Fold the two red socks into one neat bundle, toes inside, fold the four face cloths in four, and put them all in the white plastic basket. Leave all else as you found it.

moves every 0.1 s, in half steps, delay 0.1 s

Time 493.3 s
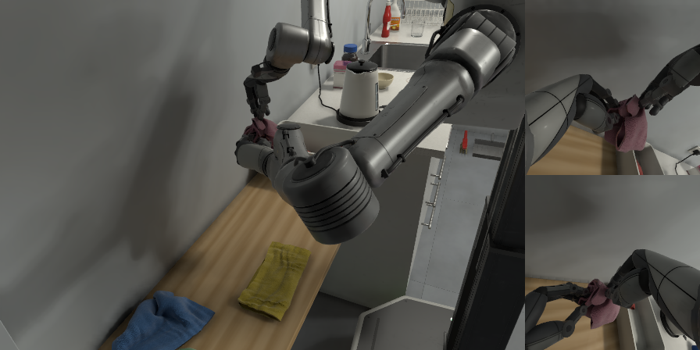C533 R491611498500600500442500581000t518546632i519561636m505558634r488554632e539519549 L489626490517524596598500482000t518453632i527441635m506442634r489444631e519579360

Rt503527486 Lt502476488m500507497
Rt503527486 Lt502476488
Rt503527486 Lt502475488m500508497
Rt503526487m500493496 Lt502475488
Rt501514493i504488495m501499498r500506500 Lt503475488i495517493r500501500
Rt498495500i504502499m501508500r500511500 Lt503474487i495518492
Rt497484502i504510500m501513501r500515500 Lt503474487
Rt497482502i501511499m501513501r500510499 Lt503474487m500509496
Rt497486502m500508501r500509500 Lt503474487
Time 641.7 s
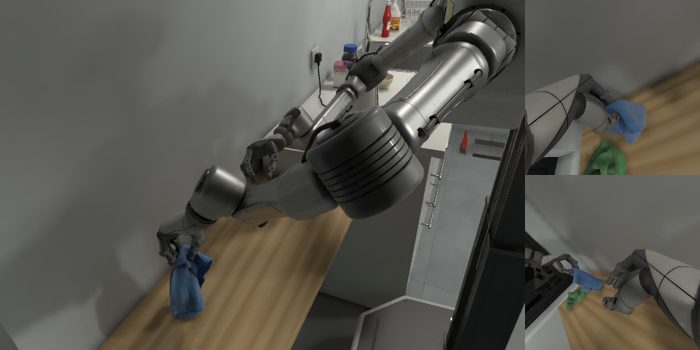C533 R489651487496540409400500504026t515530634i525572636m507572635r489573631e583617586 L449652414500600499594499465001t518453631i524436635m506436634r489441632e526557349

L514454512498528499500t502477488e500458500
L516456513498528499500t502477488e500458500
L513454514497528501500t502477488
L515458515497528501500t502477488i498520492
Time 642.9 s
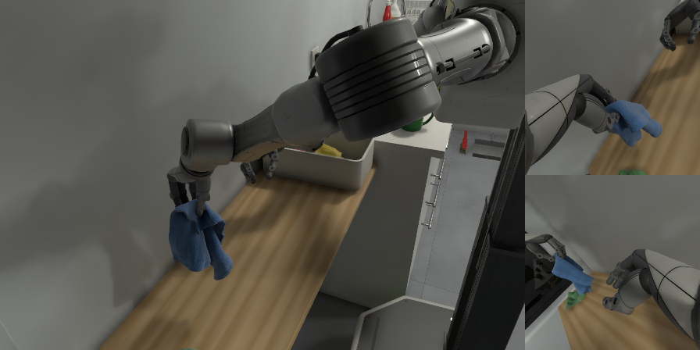C533 R489651487496540409400500504026t515530634i525572636m507572635r489573631e583617586 L457629423497600495556497417000t518452631i526436635m506436634r489441632e528535349

L518472521497528501500t502477488
L518474521497530501500t502477488
L518476521497530501500t502477488
L518480521497528501500t502477488
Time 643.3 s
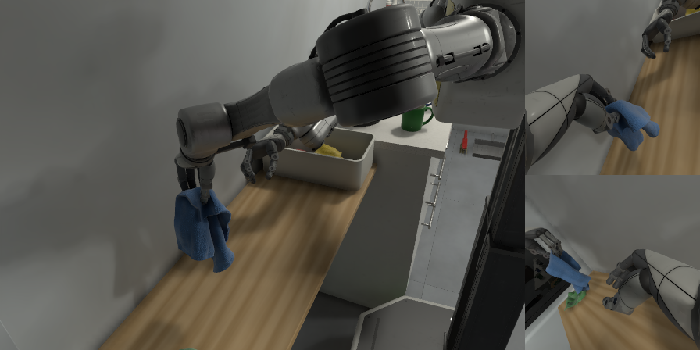C533 R489651487496540409400500505026t515530634i525572636m507572635r489573631e583617586 L461624427495600494538496407000t518452631i526436635m506436634r489441632e527533350

L520480522500528500500t502477488
L520480522500528500500t502477488
L519480524500530500500t502477488
L519482524499528502500t502477488
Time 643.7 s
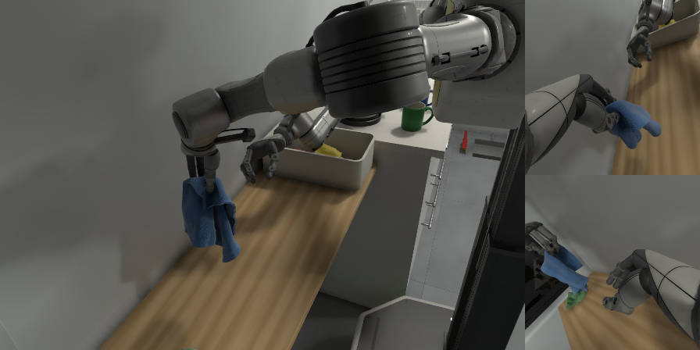C533 R489651487496540409400500505026t515530634i525572636m507572635r489573631e583617586 L464620431493600495518496402000t518452631i526436635m506436634r489441632e526532352

L519482524499528502500t502477488e482496515
L521482525500528500500t502477488
L520482527500528500500t502477488
L521486528500528500500t502477488
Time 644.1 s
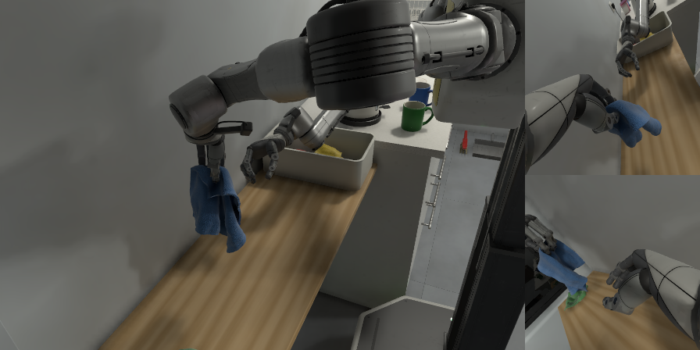C533 R489651487496540409400500505026t515530634i525572636m507572635r489573631e583617586 L467617436491600496498496400000t518452631i526436635m506436634r489441632e524531354

L521486528499528502500t502477488
L521488528499528502500t502477488
L520488529500528500500t502477488
L521492528500528500500t502477488
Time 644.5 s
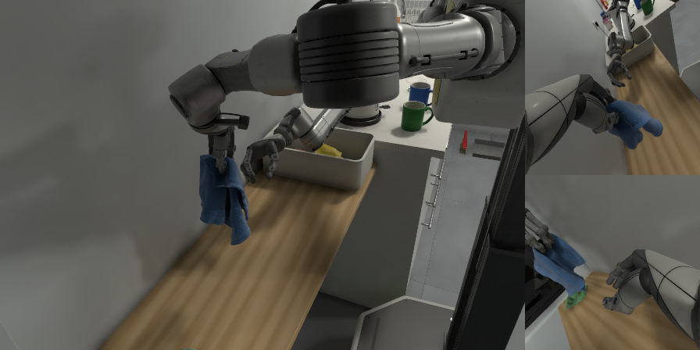C533 R489651487496540409400500505026t515530634i525572636m507572635r489573631e583617586 L471615442489599498477496403000t518452631i526436635m506436635r489441632e521532356

L520492527502524501500t502477488
L515494522500520500500t502477488
L512496516500514500500t502477488
L509496509500508500500t502477488
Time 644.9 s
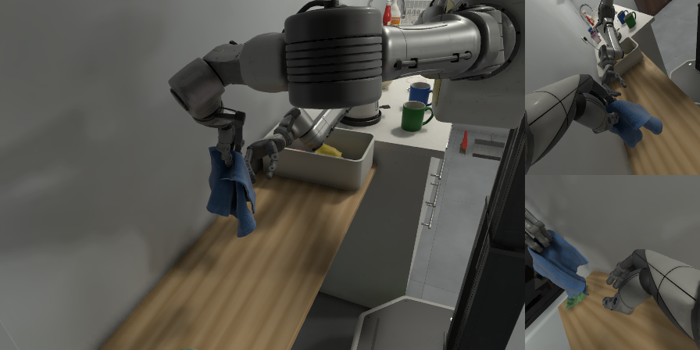C533 R489651487496540409400500505026t515530634i525572636m507572635r489573631e583617586 L474614446489599500463496407000t518452631i526436635m506436635r489441632e518533359

Lt502477488
Lt502477488
Lt502477488
Lt502477488
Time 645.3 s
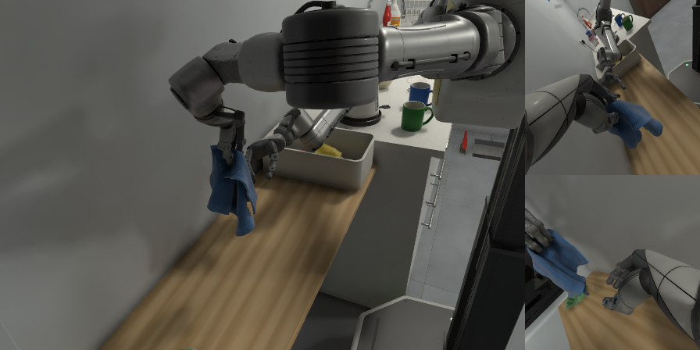C533 R489651487496540409400500505026t515530634i525572636m507572635r489573631e583617586 L474614446489599500462496408000t518452631i526436635m506436635r489441632e518533359

Lt502477488
Lt502477488
Lt502477488
Lt502477488
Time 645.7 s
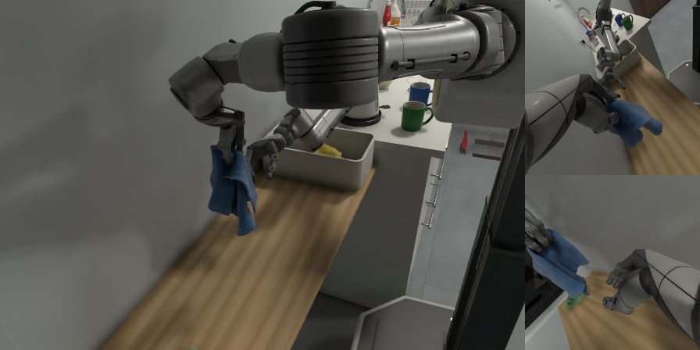C533 R489651487496540409400500505026t515530634i525572636m507572635r489573631e583617586 L474614446489599500462496408000t518452631i526436635m506436635r489441632e518533359

Lt502477488
Lt502477488
Lt502477488
Lt502477488
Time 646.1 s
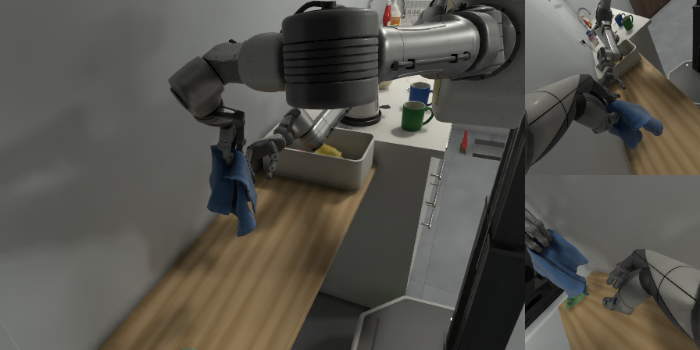C533 R489651487496540409400500505026t515530634i525572636m507572635r489573631e583617586 L474614446489599500462496408000t518452631i526436635m506436635r489441632e518533359

Lt502477488
Lt502477488
Lt502477488
Lt502477488
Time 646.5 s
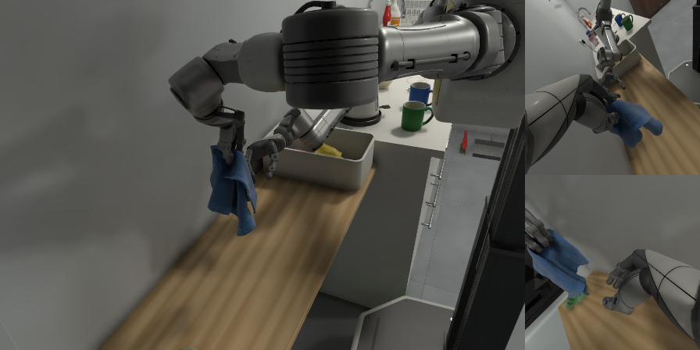C533 R489651487496540409400500505026t515530634i525572636m507572635r489573631e583617586 L474614446489599500462496408000t518452631i526436635m506436635r489441632e518533359

Lt502477488
Lt502477488
Lt502477488
Lt502477488
L504498502500502500500t502477488
L504498502500504500500t502477488
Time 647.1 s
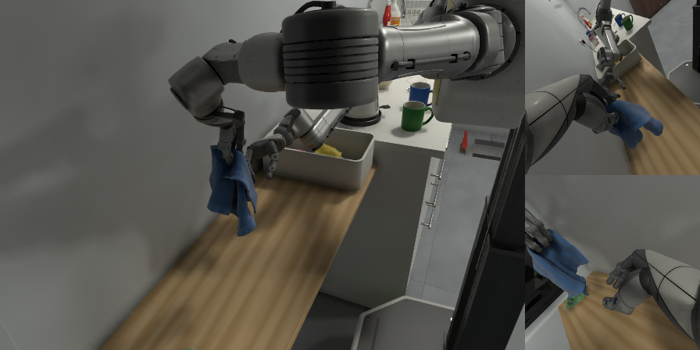C533 R489651487496540409400500505026t515530634i525572636m507572635r489573631e583617586 L474614446489599500462496408000t518452631i526436635m506436635r489441632e518533359

L504498502500508500500t502477488
L505500503500514500500t502477488
L505500503500518500500t502477488
L505500503500520500500t502477488e484502516
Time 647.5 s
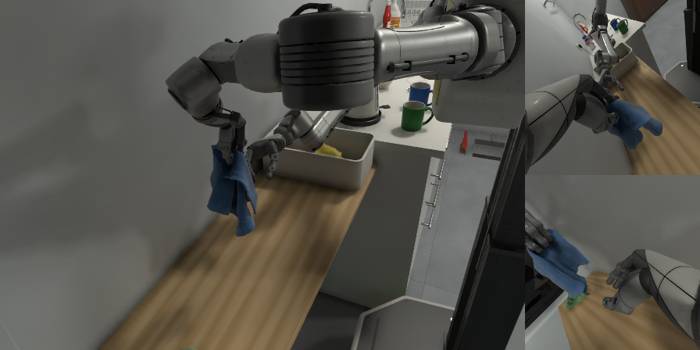C533 R489651487496540409400500505026t515530634i525572636m507572635r489573631e583617586 L474614447489599502454497411000t518452631i526436635m506436635r489441632e516534360

L504498502500522500500t502477488
L505498503500522500500t502477488
L505500503500522500500t502477488
L506500501500524500500t502477488
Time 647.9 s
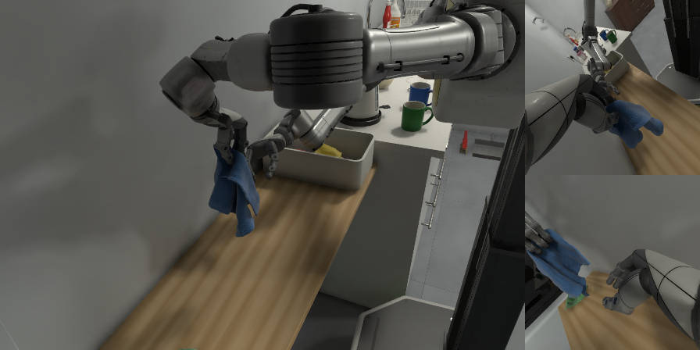C533 R489651487496540409400500505026t515530634i525572636m507572635r489573631e583617586 L475614447490599504442497419000t518452631i527436635m506436635r489441632e514534362

L505500503499524502500t502477488
L505500503497522501500t502477488
L505500503498522499500t502477488
L505498503500524500500t502477488
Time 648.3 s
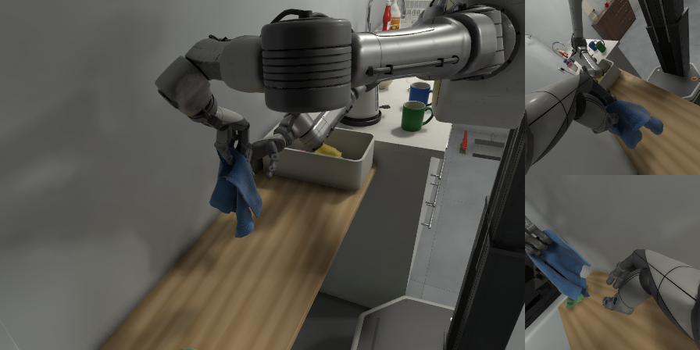C533 R489651487496540409400500505026t515530634i525572636m507572635r489573631e583617586 L475615447490599505428496431000t518452631i527436635m506436635r489441632e511536366

L505498503500524500500t502477488
L504498502500522500500t502477488
L504500502500522500500t502477488
L505500503500522500500t502477488
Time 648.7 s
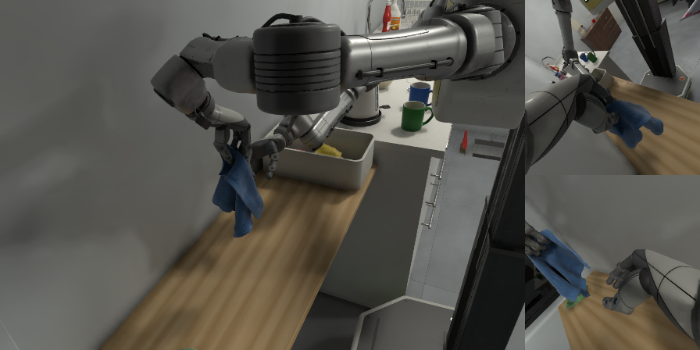C533 R489651487496540409400500505026t515530634i525572636m507572635r489573631e583617586 L475615448491599507417497444000t518452631i527436635m506436635r489441632e509538368

L505500503498522499500t502477488e483504523
L505500503498522499500t502477488
L505498503500520500500t502477488
L505498503500514500500t502477488
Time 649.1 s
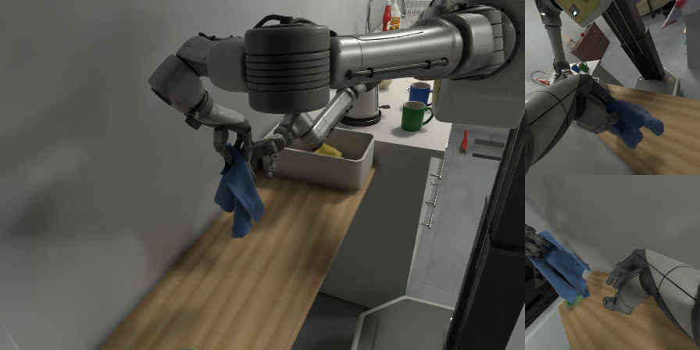C533 R489651487496540409400500505026t515530634i525572636m507572635r489573631e583617586 L476616448493599508410497458000t518452631i527436635m506436635r489441632e506539372

L504498502499510502500t502477489
L504498502t502477489
Lt502477488
Lt502477488m500510496
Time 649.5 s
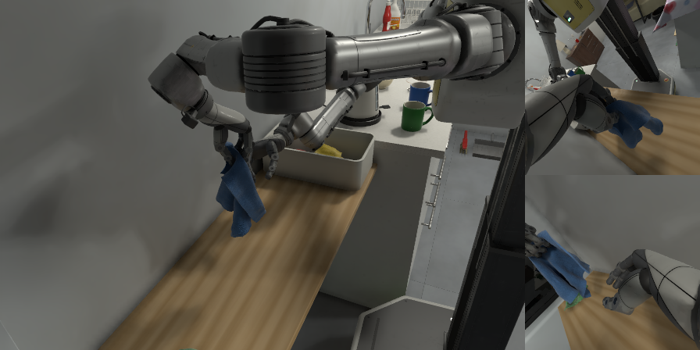C533 R489651487496540409400500505026t515530634i525572636m507572635r489573631e583617586 L476616448493599508408496462000t518452631i527436636m506436635r489441632e506539372

Lt502477488
Lt502477488
Lt502477488r500501500
Lt502477488
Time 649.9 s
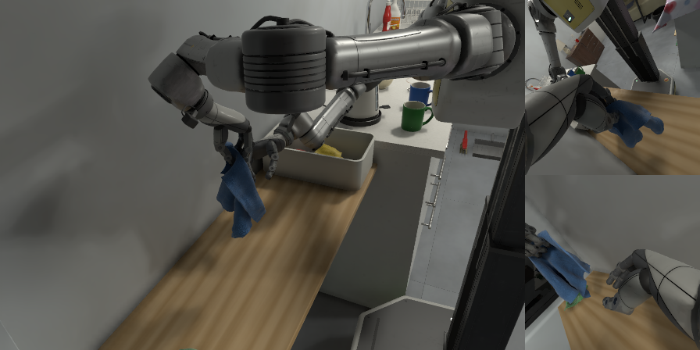C533 R489651487496540409400500505026t515530634i525572636m507572635r489573631e583617586 L476616448493599508408496461000t518452631i527436635m506436635r489441632e506539372

Lt502477488
Lt502477488
Lt502477488
Lt502477488
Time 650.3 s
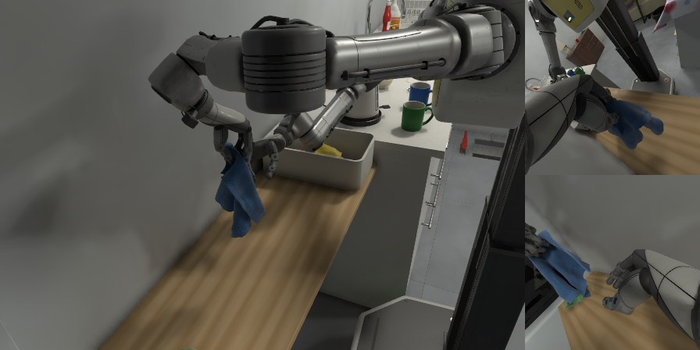C533 R489651487496540409400500505026t515530634i525572636m507572635r489573631e583617586 L476616448493599508408496461000t518452631i527436635m506436635r489442632e506539372

Lt502477488
Lt502477488
Lt502477488
Lt502477488
Lt502477488
Lt502477488
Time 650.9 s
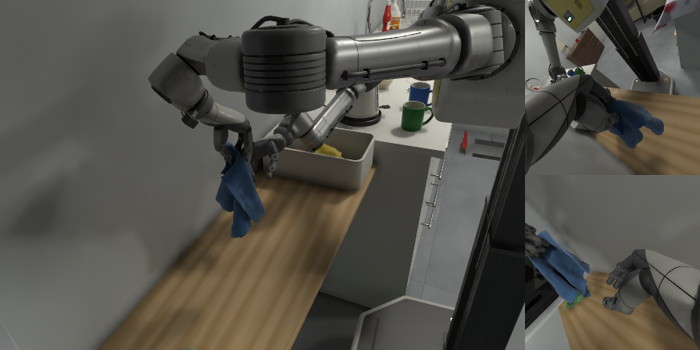C533 R489651487496540409400500505026t515530634i525572636m507572635r489573631e583617586 L476616448493599508408496461000t518452631i527436635m506436635r489442632e506539372

Lt502477488
Lt502477488
Lt502477488
Lt502477488
Lt502477488
Lt502477488
R504496500500504500500t500499500i500501500m500501500r500501500 Lt502477488
R504492500500510500500 Lt502477488
R506488497500518500500 Lt502477488
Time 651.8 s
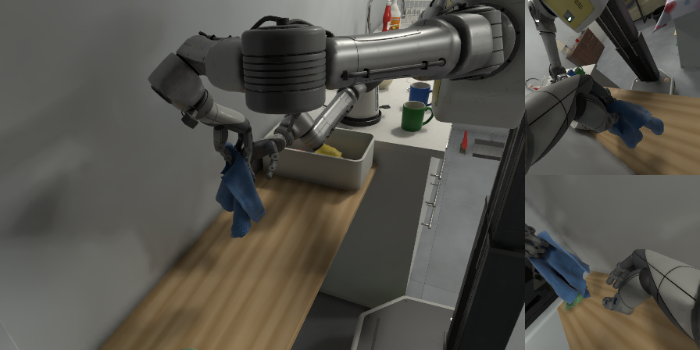C533 R489651487494541409400500507027t515529634i525572636m507573635r489573631e583618586 L476616448493599508408496461000t518452631i527436635m506436635r489442632e506539372

R506484494499526502500 Lt502477488
R505484491499532502500 Lt502477488
R502482488499534502500 Lt502477488
R501480487497534501500 Lt502477488
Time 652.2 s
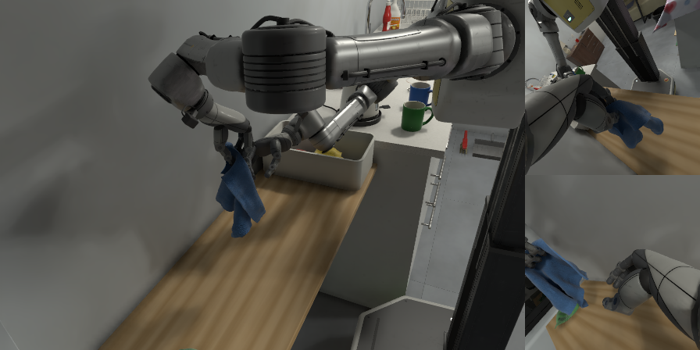C533 R488647485474540412404499528028t515529634i525573636m507573635r489574631e593629578 L476616448493599508408496461000t518452631i527436635m506436635r489442632e506539372

R497482485497534501500e529552431 Lt502477488
R496482482500532500500 Lt502477488
R494484478500530500500 Lt502477488
R492484477499526502500 Lt502477488
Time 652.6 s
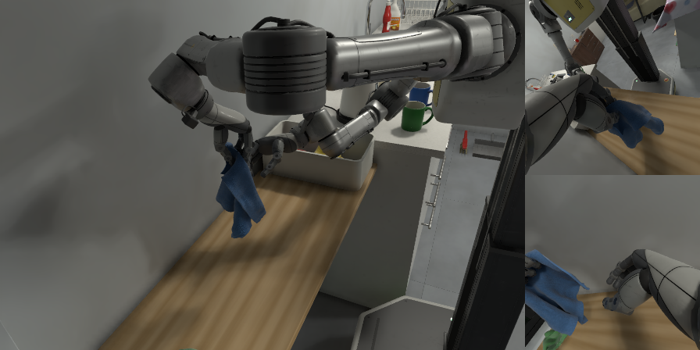C533 R486644482455540420413500549028t515529634i525573636m507573635r489574631e598638564 L476616448493599508408496461000t518452631i527436635m506436635r489442632e506539372

R493488476499522502500 Lt502477488
R491488475499520502500 Lt502477488
R488492475498516499500 Lt502477488
R487492474498512499500 Lt502477488
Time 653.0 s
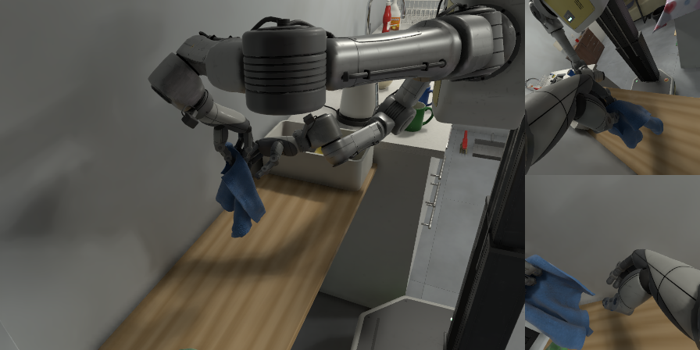C533 R484642477445539427420500560028t515529634i525573636m507573635r489574631e599642553 L476616448493599508408496461000t518452631i527436635m506436635r489442632e505539373

R487494474500510500500e484498459 Lt502477488
R485494473 Lt502477488
R482496474 Lt502477488
R479498472 Lt502477488
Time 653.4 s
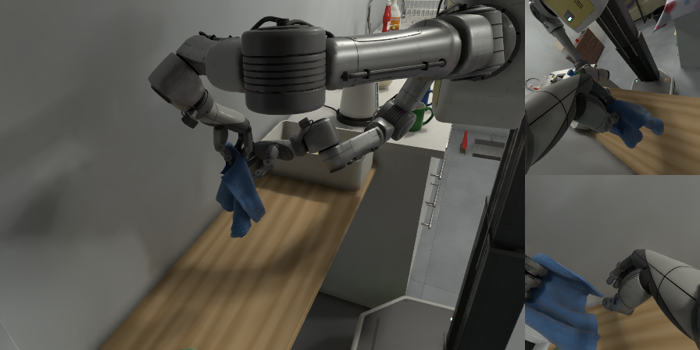C533 R479642471441539430424500565028t515529634i525573636m507573635r489574631e596642542 L476616448493599508408496461000t518452631i527436635m506436635r489442632e505539373

R476498473 Lt502477488
R478496474e470488476 Lt502477488
R484498480e470486488 Lt502477488
R491498488e476488498 Lt502477488
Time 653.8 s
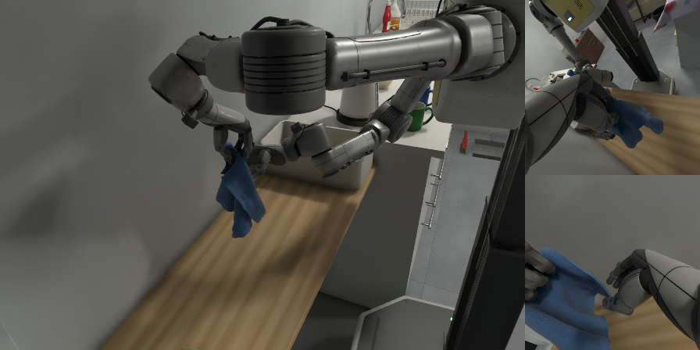C533 R474642466441539430423500564028t515529634i525573636m507573635r489574631e590640538 L476616448493599508408496461000t518452631i527436635m506436635r489442632e505539373

Re487494499 Lt502477488
Lt502477488
Lt502477488
Lt502477488
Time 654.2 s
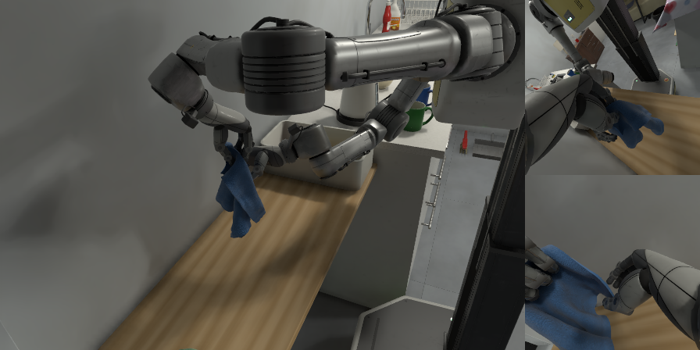C533 R473642465441539430424500564028t515529634i525573636m507573635r489574631e589640538 L476616448493599508408496461000t518452631i527436635m506436635r489442632e505539373

Lt502477488
Lt502477488
R503496504 Lt502477488
Lt502477488
Lt502477488
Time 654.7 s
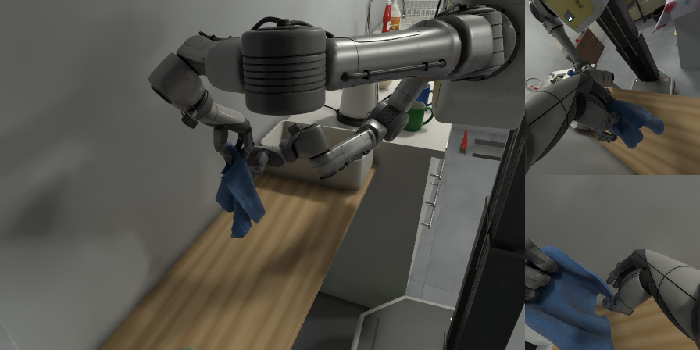C533 R473641465441539430424500564028t515529634i525573636m507573635r489574631e589640538 L476616448493599508408496461000t518452631i527436635m506436635r489442632e505539373

Lt502477488
Lt502477488
Lt502477488
Lt502477488
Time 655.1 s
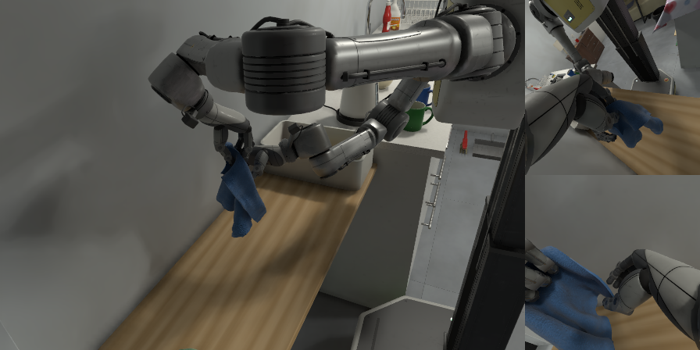C533 R473641465441539430424500564028t515529634i525573636m507573635r489574631e589640538 L476616448493599508408496461000t518452631i527436635m506436635r489442632e505539373

Lt502477488
Lt502477488
Lt502477488
Lt502477488
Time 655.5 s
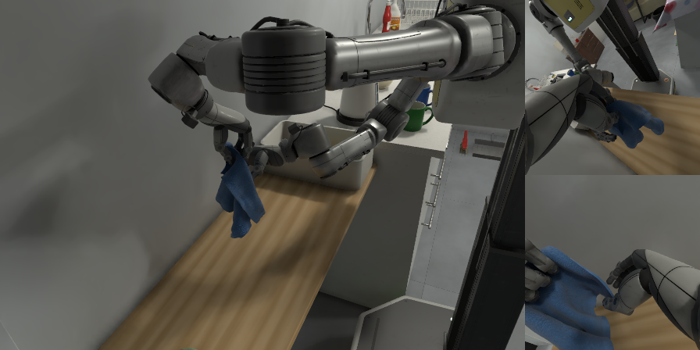C533 R473641465441539430424500564028t515529634i525573636m507573635r489574631e589640538 L476616448493599508408496461000t518452631i527436635m506436635r489442632e505539373

Lt502477488
Lt502477488
Lt502477488
Lt502477488
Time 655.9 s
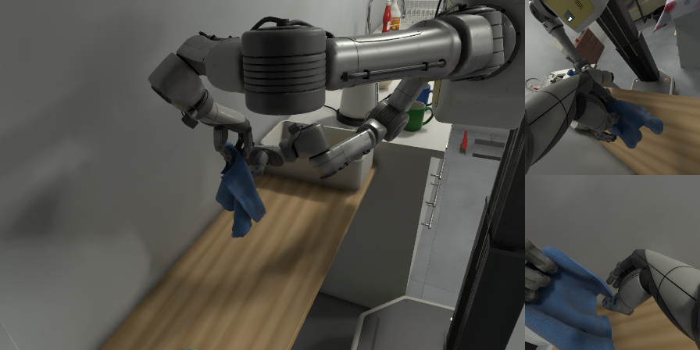C533 R473641465441539430424500564028t515529634i525573636m507573635r489574631e589640538 L476616448493599508408496461000t518452631i527436635m506436635r489442632e505539373

Lt502477488
Lt502477488
Lt502477488
Lt502477488
Lt502477488
Lt502477488
Lt502477488
Lt502477488
R503498499 Lt502477488
R500500496499504502500e491496495 Lt502477488
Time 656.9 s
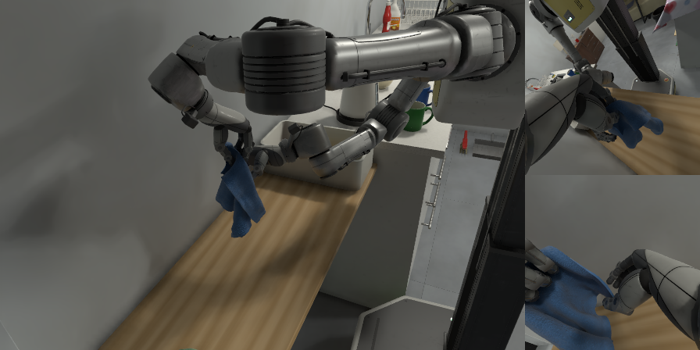C533 R473641465441539430424500564028t515529634i525573636m507573635r489574631e589640538 L476616448493599508408496461000t518452631i527436635m506436635r489442632e505539373

R498502492499506502500t500502500i500498500m500499500r500499500e486492492 Lt502477488
R497502489m499500500r500498500e482490495 Lt502477488
R497504489t501507499i500495499m500499500e480490498 Lt502477488
R498502495t500501500i500499500m500498500e484492500 Lt502477488
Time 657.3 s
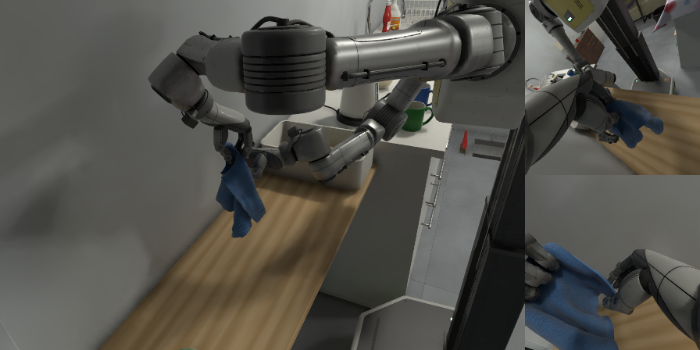C533 R472642463439539431425500566024t515531634i525570636m506573635r489572631e587638537 L476616448493599508408496461000t518452631i527436635m506436635r489442632e505539373

Lt502477488
Lt502477488
Rt500500501i500498500r500499500 Lt502477488
Rt500499500i500499500r500497500 Lt502477488
Rt500506499i500496499m500499500 Lt502477488
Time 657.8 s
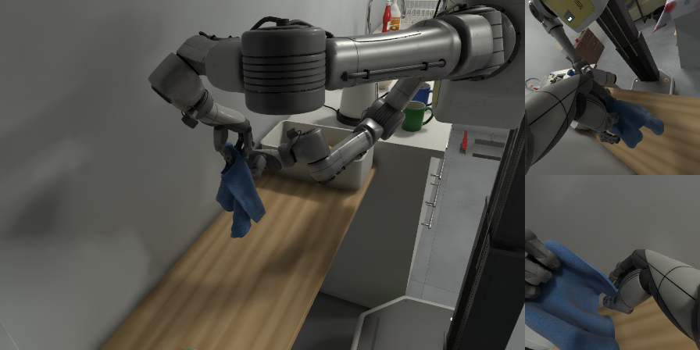C533 R471643463439539431425500566022t515531635i525569636m506571635r489571631e586638538 L476616448493599508408496461000t518452631i527436635m506436635r489442632e505539373

Rt500502500i500499500r500499500 Lt502477488
Rt500503500i500498500m500496500r500498500 Lt502477488
Rt500502500i500498500m500496500r500496500 Lt502477488
Rm500496500 Lt502477488
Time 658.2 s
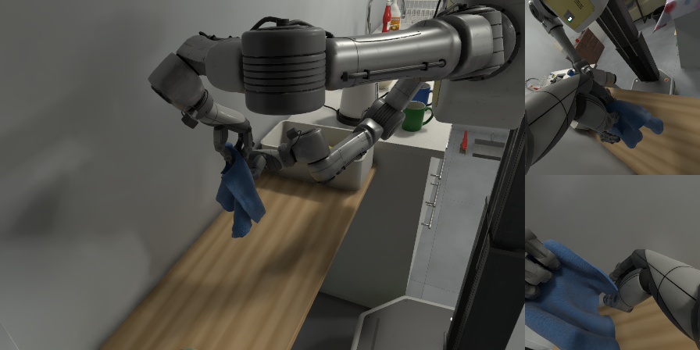C533 R471643463439539431425500566017t516534634i525567635m506568635r489568631e586638538 L476616448493599508408496461000t518452631i527436635m506436635r489442632e505539373

Rt500505499i500497499m500500499r500495500 Lt502477488
Rt500500501i500499500m500499500r500499500 Lt502477488
Rt500502500i500497500m500497500r500498500 Lt502477488
Rt500502501m500497501 Lt502477488
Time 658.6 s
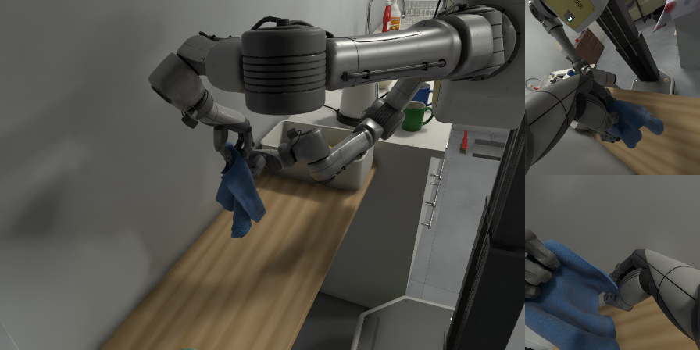C533 R471643463439539431425500566012t516537634i525564635m506566635r489564631e586638538 L476616448493599508408496461000t518452631i527436635m506436635r489442632e505539373

Rt500502499i500501500m500501500r500498500 Lt502477488
Rt501510497i499496499m500499499r500496500 Lt502477488
Rt500501500i500500501m500499500r500499500 Lt502477488
Rt499500500i500501500m500500501r500499500 Lt502477488
